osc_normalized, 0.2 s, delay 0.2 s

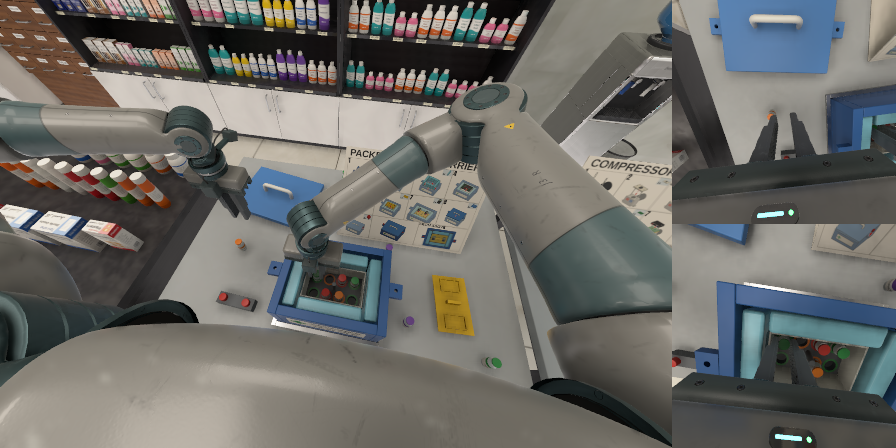R 330 107 84, 0 2 -100, -1 -100 -2, 21. L 430 341 178, 0 0 -100, -1 -100 0, 24. Base. Camera 123 15 695, 52 9 -85, 18 -98 0

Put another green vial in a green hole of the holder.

[-0.001, 0.005, 0.001, 0.000, 0.000, 0.000, 0.52, 0.000, 0.000, 0.000, 0.000, 0.000, 0.000, 0.63, 0.000, 0.000, 0.000]
